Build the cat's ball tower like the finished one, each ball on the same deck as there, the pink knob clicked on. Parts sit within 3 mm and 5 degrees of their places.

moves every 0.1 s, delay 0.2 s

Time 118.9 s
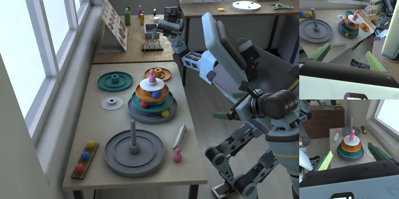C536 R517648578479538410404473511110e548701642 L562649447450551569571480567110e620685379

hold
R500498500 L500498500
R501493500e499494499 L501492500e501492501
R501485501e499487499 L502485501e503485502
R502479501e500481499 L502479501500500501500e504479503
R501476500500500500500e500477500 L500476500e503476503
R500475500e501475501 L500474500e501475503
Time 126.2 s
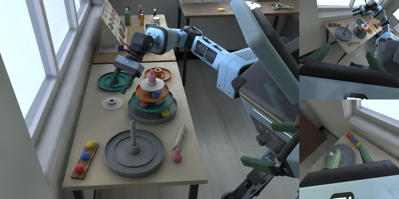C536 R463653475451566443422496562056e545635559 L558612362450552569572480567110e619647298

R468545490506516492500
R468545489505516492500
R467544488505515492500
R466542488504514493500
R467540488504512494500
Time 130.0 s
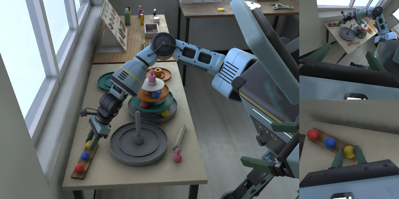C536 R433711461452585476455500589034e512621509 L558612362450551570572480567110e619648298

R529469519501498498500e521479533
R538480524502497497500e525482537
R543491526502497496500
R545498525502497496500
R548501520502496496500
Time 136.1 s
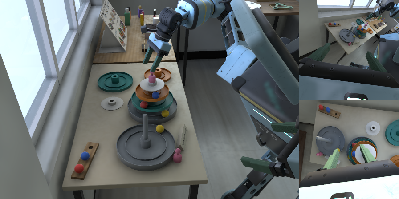C536 R495646512458589484460497592064e585600559 L558612362450551570572480567110e619648297

R474529543500513503500
R473529544500513503500
R473529544500513503500
R474529544500512503500
R474529543500512502500e481506500
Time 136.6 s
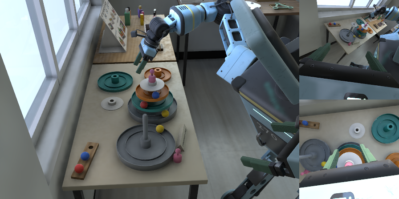C536 R482660533451587493481497598064e582604561 L558612362450551570572480567110e619647297

R474529544500512502500e479508500
R474530544500512503500e478514502
R474529543500512503500e477519503
R474529543500511503500e475523503
R473529543500511503500e475525502
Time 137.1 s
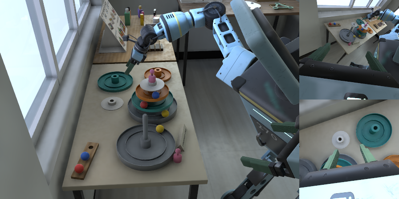C536 R467676559447585504505498600064e572609562 L558612362450551570572480567110e619648298

R474529543500510502500e474531502
R474529543501510502500
R473528543501509502500
R474527541500508502500
R480522532500506502500
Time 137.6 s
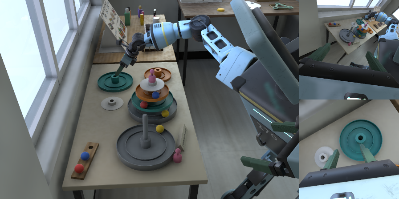C536 R453691582446583514524499597064e558624563 L558612362450551569572480567110e619647298

R487516522
R493508511501501501500
hold
hold
hold
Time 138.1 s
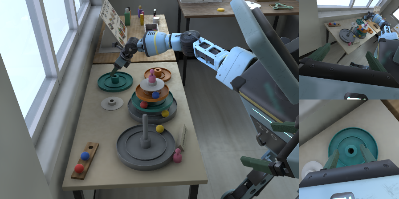C536 R446700595446582518531500595064e548642561 L558612362450552569572480567110e619647298

R500507501
R500514501
R499522501
R499525502
R499522501
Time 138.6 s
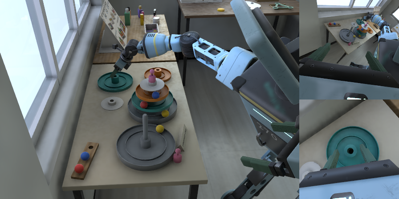C536 R446703595446582518531500595064e547643560 L558612362450551570572480567110e619647298

R500515501
R500507501
R500502500
hold
R500500500500500500460
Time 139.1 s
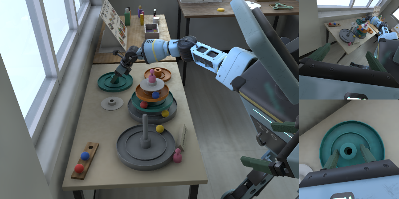C536 R445712596446582518531500595064e545648559 L558612362450551570572480567110e619647298

R500500500500500500460
R500500500500500500460
R500500500500500500460
R500500500500500500490
R500500500500500500490
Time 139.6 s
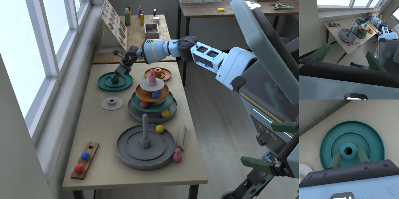C536 R445712596446582518531500595043e545648559 L558612362450551570572480567110e619647298

R500500500500500500490
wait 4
R500489499
R501477498
R502461495500498500500
R503452489500495500500
R505447483500494500500
R507450477500493500500e519471506
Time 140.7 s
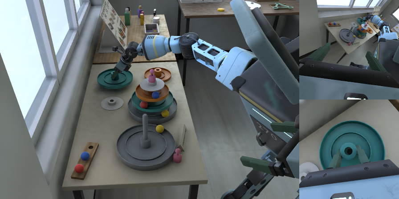C536 R446706595446582518531500595043e547643560 L558612362450552570572480567110e619647298

R509453472500492500500e519472505
R511456468499492500500
R512459464499491500500
R513462460500491500500
R514466458500491500500
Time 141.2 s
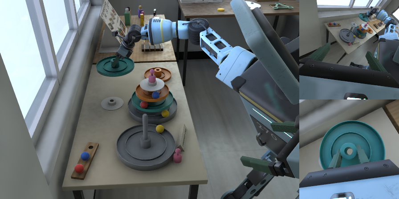C536 R450677582444582511518499598043e557627563 L558612362450552570572480567110e619647298

R514468456499491500500
R515470454499490500500e514487500
R516472453499490500500
R516475452499490500500
R516478451500490500500
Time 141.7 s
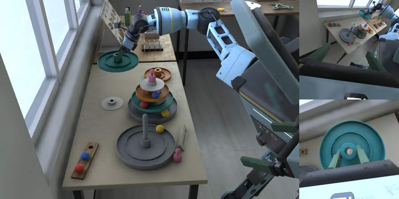C536 R457659559443582501501499600043e566615563 L558612362450552570572480567110e619648298

R517481449500490500500
R517484448499490500500
R517488448499490500500
R518492447499490500500
R519496447500490500500e496498498
